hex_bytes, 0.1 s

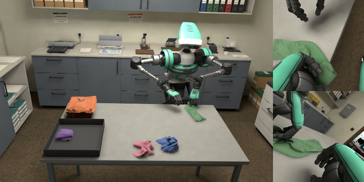R 379 953 1736, 27 94 -22, 73 -35 -58, 26, tips 15 27 124, 21 67 125, 4 67 125, -13 68 121, -27 70 110. L 534 980 1829, 22 91 36, 47 -42 78, 24, tips 15 -28 124, 21 -67 125, 4 -67 125, -13 -67 122, -28 -69 109. Base. Camera 1012, 1 44 90, 100 -3 0

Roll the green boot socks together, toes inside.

800800800800800800BC080080080080080080080080080080080080080080080080483981882D80C805B9C8008008008008008008007EC7F78008008008007F3800800800800
